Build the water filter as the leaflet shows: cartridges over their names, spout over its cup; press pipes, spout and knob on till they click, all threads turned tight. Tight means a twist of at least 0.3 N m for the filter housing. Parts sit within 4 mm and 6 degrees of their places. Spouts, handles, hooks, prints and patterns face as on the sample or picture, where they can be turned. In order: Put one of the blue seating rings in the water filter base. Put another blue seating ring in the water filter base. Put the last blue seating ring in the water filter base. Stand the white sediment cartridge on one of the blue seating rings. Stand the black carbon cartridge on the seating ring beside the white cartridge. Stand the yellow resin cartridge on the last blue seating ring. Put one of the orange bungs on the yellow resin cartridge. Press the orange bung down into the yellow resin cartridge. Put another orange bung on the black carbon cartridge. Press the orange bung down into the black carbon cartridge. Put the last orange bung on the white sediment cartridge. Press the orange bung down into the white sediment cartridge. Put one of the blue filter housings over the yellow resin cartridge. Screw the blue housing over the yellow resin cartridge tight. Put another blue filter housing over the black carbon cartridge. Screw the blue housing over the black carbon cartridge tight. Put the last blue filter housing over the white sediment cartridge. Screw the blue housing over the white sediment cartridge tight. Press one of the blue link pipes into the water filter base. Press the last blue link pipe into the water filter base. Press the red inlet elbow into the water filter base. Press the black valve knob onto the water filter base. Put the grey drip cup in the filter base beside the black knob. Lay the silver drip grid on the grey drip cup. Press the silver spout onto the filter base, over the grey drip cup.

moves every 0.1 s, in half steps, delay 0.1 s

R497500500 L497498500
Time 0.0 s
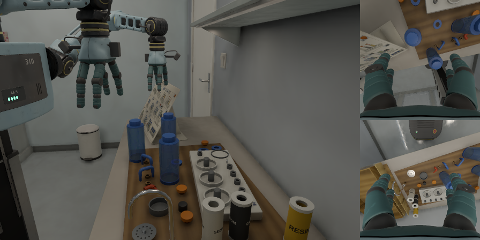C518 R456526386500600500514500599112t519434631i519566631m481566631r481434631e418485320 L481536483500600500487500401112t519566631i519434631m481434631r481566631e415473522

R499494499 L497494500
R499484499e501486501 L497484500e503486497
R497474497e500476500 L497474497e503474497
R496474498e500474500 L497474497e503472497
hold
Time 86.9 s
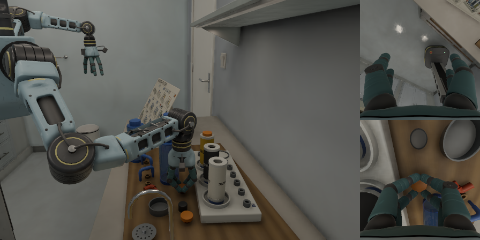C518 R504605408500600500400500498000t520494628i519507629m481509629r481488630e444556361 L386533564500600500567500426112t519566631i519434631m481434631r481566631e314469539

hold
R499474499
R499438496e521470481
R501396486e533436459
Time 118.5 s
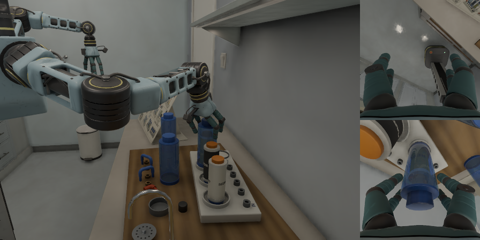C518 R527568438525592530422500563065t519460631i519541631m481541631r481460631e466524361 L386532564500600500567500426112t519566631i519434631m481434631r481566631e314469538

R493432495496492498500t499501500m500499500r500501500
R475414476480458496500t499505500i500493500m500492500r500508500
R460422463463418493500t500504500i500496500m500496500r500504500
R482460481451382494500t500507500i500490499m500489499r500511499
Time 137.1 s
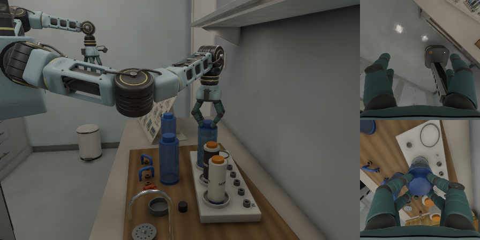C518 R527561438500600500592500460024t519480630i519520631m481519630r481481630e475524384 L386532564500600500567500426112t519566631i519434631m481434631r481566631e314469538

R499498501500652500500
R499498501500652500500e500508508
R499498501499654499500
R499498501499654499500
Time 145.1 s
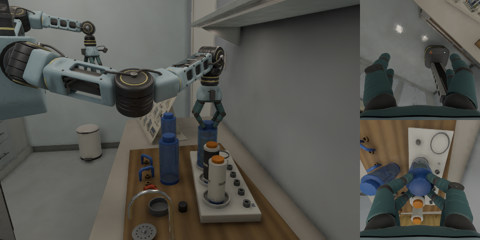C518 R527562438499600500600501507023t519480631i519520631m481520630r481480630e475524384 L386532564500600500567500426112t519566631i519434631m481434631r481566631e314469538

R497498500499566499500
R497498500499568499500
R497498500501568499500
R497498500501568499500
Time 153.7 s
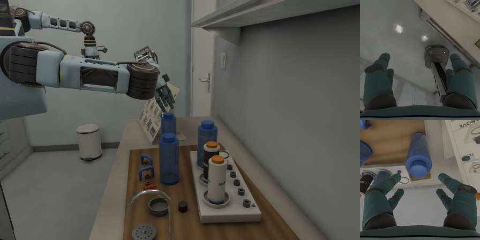C518 R490559490542591498504500600071t519456631i519543631m481544631r481457631e475521415 L386533564500600500567500426112t519566631i519434631m481434631r481566631e314469538

R497558494500498500500
R499576496
R500582497
R500574497
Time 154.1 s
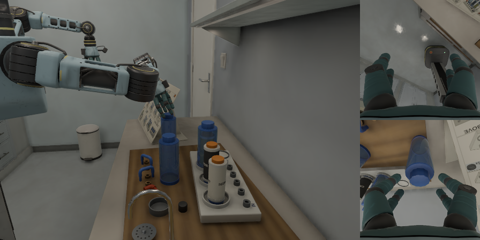C518 R490567489542591499502500600071t519456631i519543631m481544631r481456631e475524414 L386533564500600500567500426112t519566631i519434631m481434631r481566631e314469538

R499558496
R497534497
R497516497
hold
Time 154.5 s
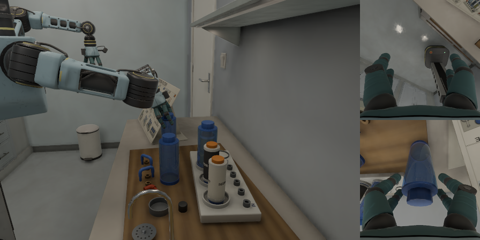C518 R490577489542591499502501600071t519456631i519543631m481544631r481456631e474528413 L386533564500600500567500426112t519566631i519434631m481434631r481566631e314469538

Rt500507500i500493500m500493500r500506500
Rt500513500i500487500m500487500r500512500
Rt500513500r500512500
Rt500502500i500495500m500496500r500504500
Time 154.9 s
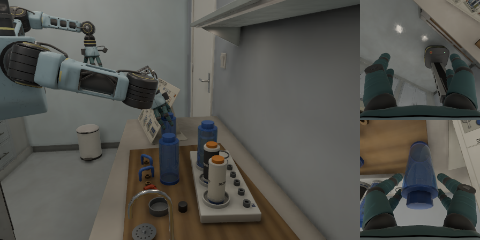C518 R490578489542591499502500600061t519461631i519539631m481539631r481461631e474528413 L386533564500600500567500426112t519566631i519434631m481434631r481566631e314469538

Rt500509499i500484498m500484498r500515498
Rt500517496i500471493m500471493r500527493
Rt500522495i500466491m500466491r500533491
hold
hold
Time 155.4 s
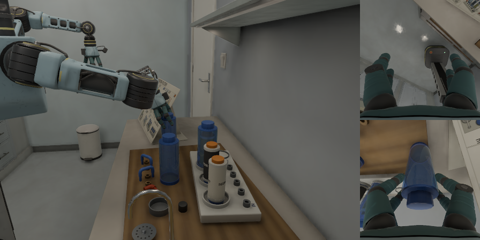C518 R489578489542591499502500600055t519465630i519536631m481536631r481464631e474528413 L386533564500600500567500426112t519566631i519434631m481434631r481566631e314469538

hold
hold
R500500497
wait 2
R502470493
R503438483500496500500
R513408455501488499500
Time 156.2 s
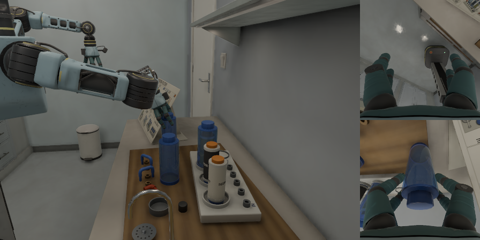C518 R490577489542591499502500600054t519465630i519535631m481535631r481465631e474528413 L386533564500600500567500426112t519566631i519434631m481434631r481566631e314469538

R520394424501480499500
R528396398500474500500
R531400384500470500500
R533406380500466500500e501452368
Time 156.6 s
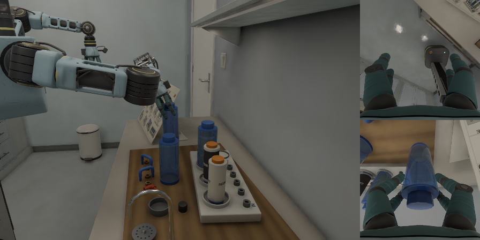C518 R492563480542590503493500600054t519465630i519535631m481535631r481465631e477522402 L386533564500600500567500426112t519566631i519434631m481434631r481566631e314469538

R534408381500466500500e490448365
R534408381499464499500
R534408381497462500500
R536410380497460500500
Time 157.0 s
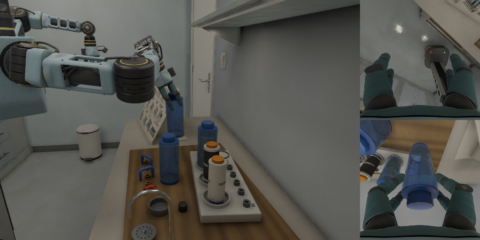C518 R498548462541590511475499597054t519465630i519535631m481535631r481465631e476515381 L386532564500600500567500426112t519566631i519434631m481434631r481566631e314469538

R539414377500460500500
R542420371500458500500
R546430367500458500500
R553448366499456499500
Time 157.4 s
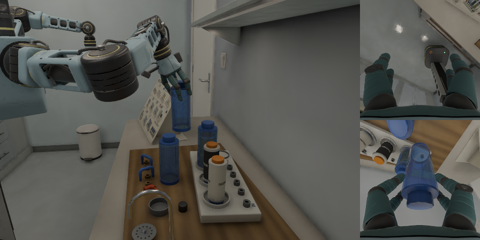C518 R504535443537591520454499589054t519465630i519535631m481535631r481465631e468509361 L386532564500600500567500426112t519566631i519434631m481434631r481566631e314469538

R569468368499454499500
R595486379499452499500
R616500393499454499500
R601524423499466499500
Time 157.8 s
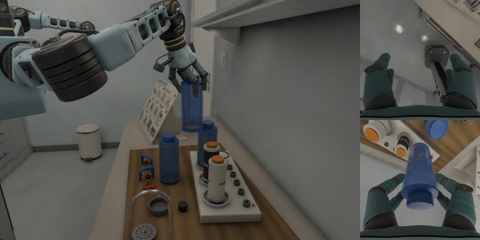C518 R514528422531591528433499575054t519465630i519535631m481535631r481465631e457506348 L386532564500600500567500426112t519566631i519434631m481434631r481566631e314469538

R568544456499480499500
R535540482
hold
R499508499
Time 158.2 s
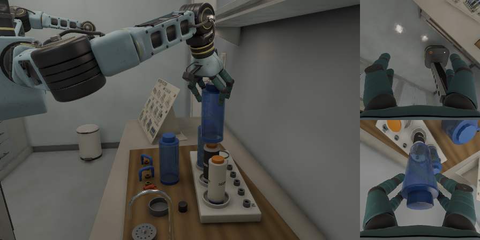C518 R528534413526591533423499564054t519465630i519535631m481535631r481465631e457506348 L387532564500600500567500426112t519566631i519434631m481434631r481566631e314469538

hold
hold
hold
hold
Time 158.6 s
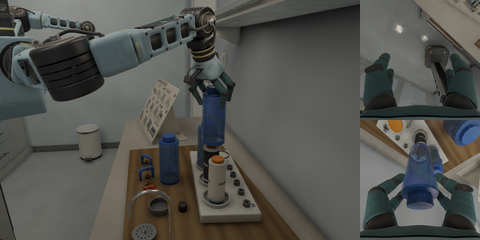C518 R528535413527591533423500564054t519465630i519535631m481535631r481465631e456506347 L386532564500600500567500426112t519566631i519434631m481434631r481566631e314469538

hold
R496496504
hold
hold
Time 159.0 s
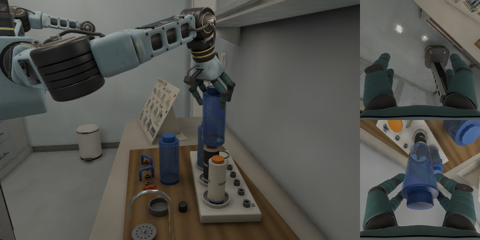C518 R528535413527591532423500564054t519465630i519535631m481535631r481465631e456506347 L386532564500600500567500426112t519566631i519434631m481434631r481566631e314469538

hold
hold
R494512500499498501500
R494528500t499520496i501467490m501468490r501531491
R494548500497498503500i501467490m501468490r501531491
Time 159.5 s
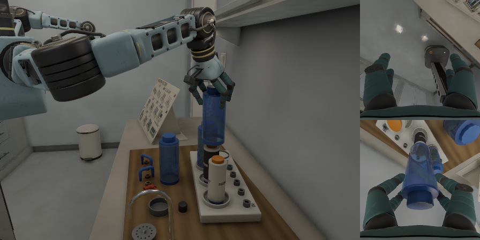C518 R528535413527591532423500563054t519465630i519535631m481535631r481465631e457506348 L386532564500600500567500426112t519566631i519434631m481434631r481566631e314469538

R496562498i501467490m501468490r501531491
R496580498i501468491m501468491r501531492
R496596498i501468491m501468491r501531492
R496604498i501468490m501468490r501531491
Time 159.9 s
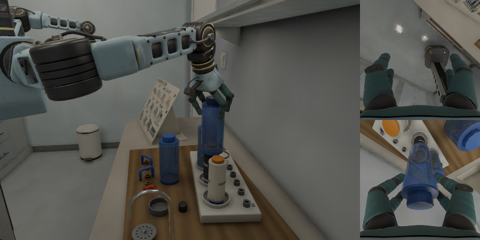C518 R528545413525592531422500563054t519465630i519535631m481535631r481465631e456506347 L386532564500600500567500426112t519566631i519434631m481434631r481566631e314469538

R497602500i501467490m501468490r501531491
R497584500i501468490m501468490r501531491
R497564500i501468491m501468491r501531492
R496546498i501468491m501468491r501531492
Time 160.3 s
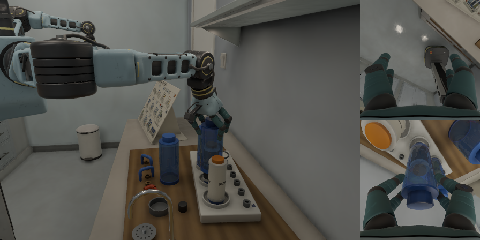C518 R528561413525592532422500563054t519465630i519535631m481535631r481465631e455506346 L386532564500600500567500426112t519566631i519434631m481434631r481566631e314469538

R496532498i501468491m501468491r501531492
R496520498i501468490m501468490r501531491
Ri501468490m501468490r501531491
R497502500i501468491m501468491r501531492
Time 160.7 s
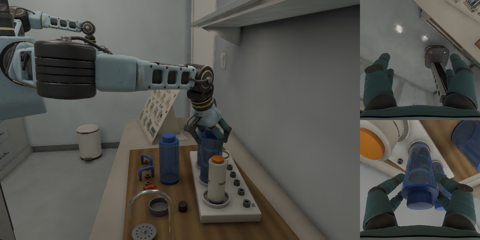C518 R527568413525592531422500563054t519465630i519535631m481535631r481465631e456507347 L386532564500600500567500426112t519566631i519434631m481434631r481566631e314469538

Ri501468491m501468491r501531492
Ri501468491m501468491r501531492
Ri501468491m501468491r501532492
R496496498501500499500i501468490m501468490r501532491
R496488498503500497500i501468490m501468490r502532491
R496484498504500496500i501468490m502468490r502532491
Ri502468490m502468490r502532491
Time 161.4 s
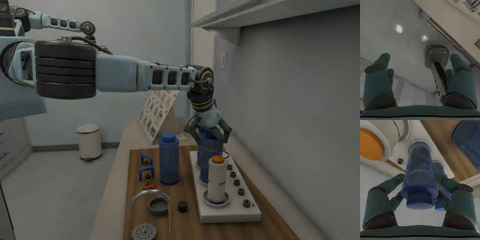C518 R528568413526591532422500563054t519465630i519535631m481535631r481464631e455507347 L386533564500600500567500426112t519566631i519434631m481434631r481566631e314469538

Ri502468490m502468490r502531491
Ri502468490m502468490r502531491
Ri502468491m502468491r502531492
Ri502468491m502468491r502531492
